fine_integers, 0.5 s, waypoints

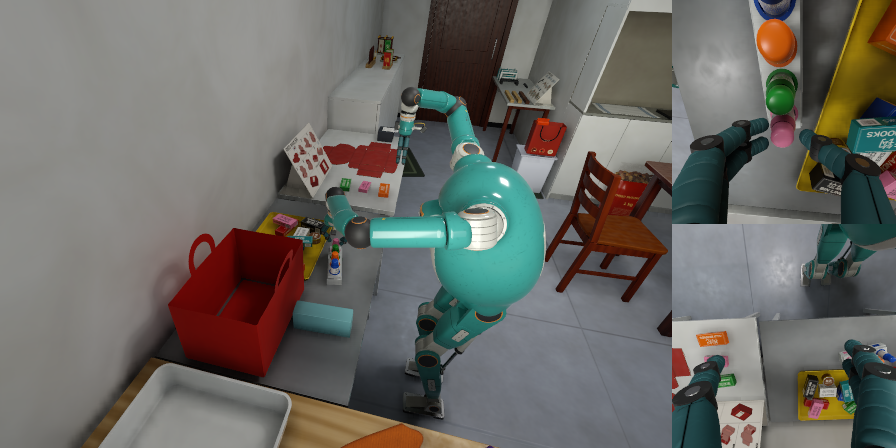R 298 -321 391, 0 0 -100, 0 100 0, 126, tips 0 -75 146, 12 74 147, -12 74 147. L 509 -30 101, 1 -18 -98, 100 9 -1, 33, tips 0 26 146, 12 -25 147, -12 -24 147. Base. Camera 254 1112 986, 18 -80 -57, -97 -24 3
29806,-32110,39052,11,31394,-65,12610,0,-7489,14558,1151,7365,14673,-1152,7365,14673,50915,-3033,10084,20247,22228,-1926,3290,0,2560,14556,1151,-2452,14664,-1151,-2428,14662,0,0,0

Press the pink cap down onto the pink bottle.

29791,-32104,39026,10,31395,-65,12610,0,-7487,14560,1151,7360,14675,-1152,7360,14675,50970,-3066,11693,20387,22382,-1695,3327,0,2611,14550,1152,-2465,14658,-1152,-2441,14656,-81,-3,1
